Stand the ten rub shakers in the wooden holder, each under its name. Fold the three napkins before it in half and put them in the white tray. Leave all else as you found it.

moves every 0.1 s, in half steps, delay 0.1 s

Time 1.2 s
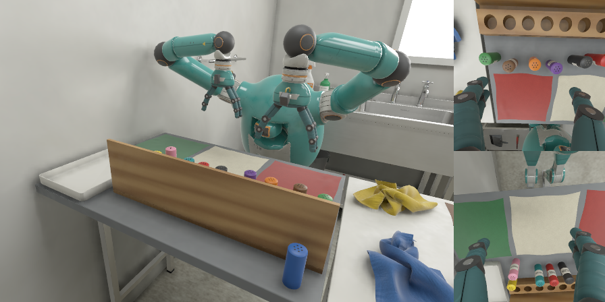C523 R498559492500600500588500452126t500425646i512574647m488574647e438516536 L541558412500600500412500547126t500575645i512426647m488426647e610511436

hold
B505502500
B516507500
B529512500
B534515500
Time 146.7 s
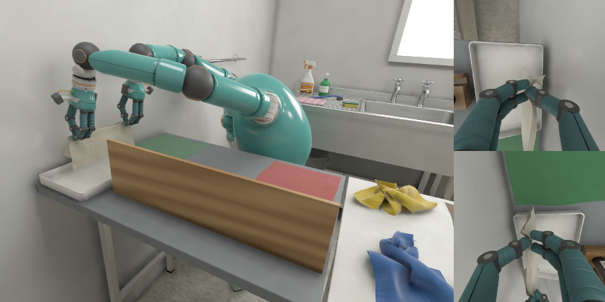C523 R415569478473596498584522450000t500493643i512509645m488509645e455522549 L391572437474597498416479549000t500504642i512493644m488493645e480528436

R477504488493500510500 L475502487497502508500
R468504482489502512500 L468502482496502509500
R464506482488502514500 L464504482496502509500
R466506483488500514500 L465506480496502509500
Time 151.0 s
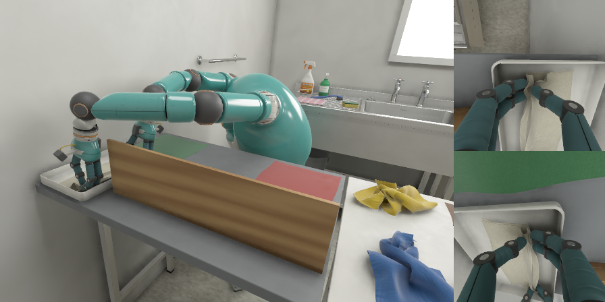C523 R426598458471595491583521449010t500485645i512511645m488514646e463541536 L403601417481598507414480548010t500514645i512487646m488487646e488542425

R508500496t500494500i500515501m500506500 L505498496t500506500i500494500m500494500
R507498497i500513501 L504498498t500503500i500496500
R505492496i500511500m500503500 L506492499t500504500i500496500m500496500
R504484498t500498500i500509500m500503500 L506484499t500503500i500496500m500497500
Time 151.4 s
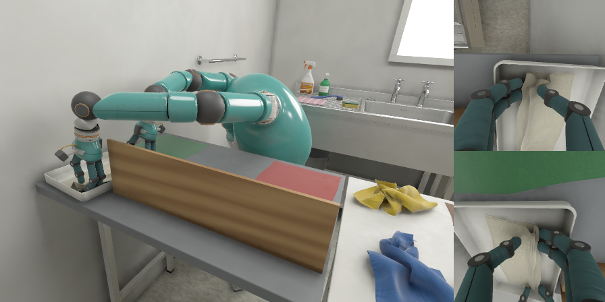C523 R428598458471595491583521449027t500478645i512524647m488520646e464541535 L404600417481598507414480548024t500522645i512480646m488480646e489542424

R504478498t500498500 L504478498
R501472498t500498500m500503500 L501472498t500502500i500498500m500498500
R497466505t500498500i500498500m500502500 L498466503m500498500
R492462511t500498500i500495500m500502500 L495462511497500500500t500502500i500498500m500497500
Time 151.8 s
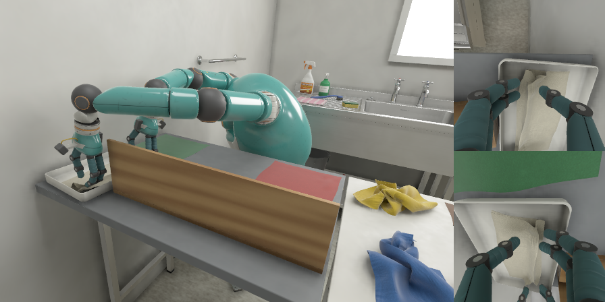C523 R429593457471595491583521449034t500476645i512531647m488523646e465539534 L405595416481598507414480548030t500524645i512477647m488477647e490540424

R488456521e482460522 L489456522493500500500m500498500
R486452527498498499500t500498500m500502500e474450530 L485452528491500499500t500502500i500498500m500498500
R482452529m500501500 L484452530490500500500
R483458527498500499500m500501500 L485458528490498500500i500499500
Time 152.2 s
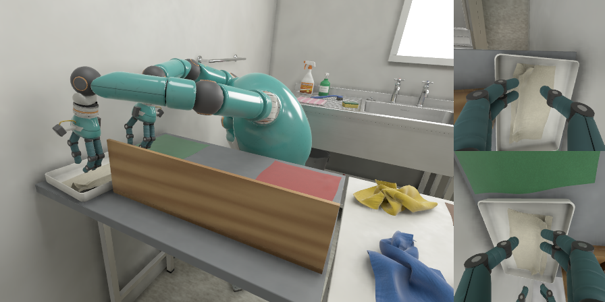C523 R426583462471595490584521449035t500474645i512526646m488525646e462531539 L402585421481598502414483549034t500526645i512475647m488475647e488536426

R488466521498500499500 L488468521493498500500e487476518
R491478516 L491478516
R496490509
R499498502 L499498502
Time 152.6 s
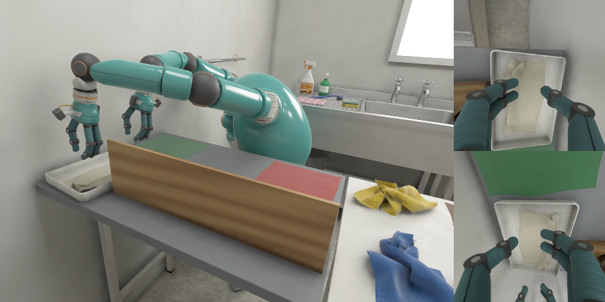C523 R423577466471595490584520449036t500473645i512526646m488526646e457525545 L400579425481598497414485549035t500527646i512474647m488474647e485531430

hold
hold
B499500500
B493497499
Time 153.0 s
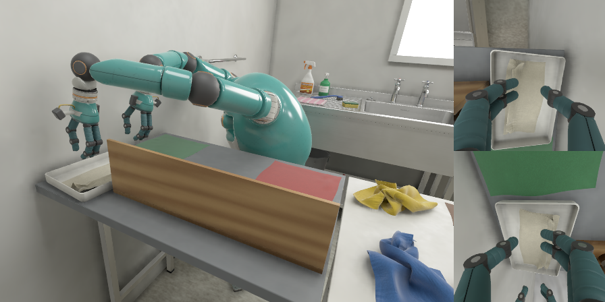C523 R423577466471595490584520449036t500473645i512526646m488526646e457524545 L400579425481598498414485549035t500527646i512474647m488474647e485531430

B483491496
L503496502497500500500 B470485493
B459481491
L505494506 B451477490
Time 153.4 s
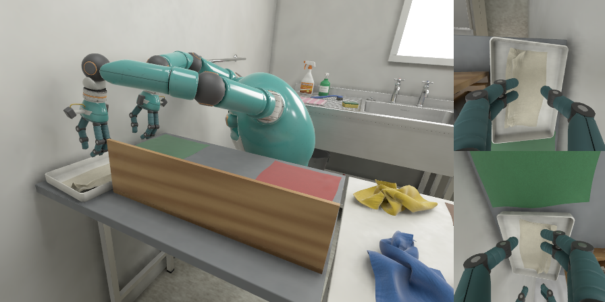C523 R429577474472595490583519448036t500473645i512526646m488526646e463525551 L405579434481598497415485550035t500527646i512474647m488474647e489531436

B446475489
B444474488
B446474488
B450476489
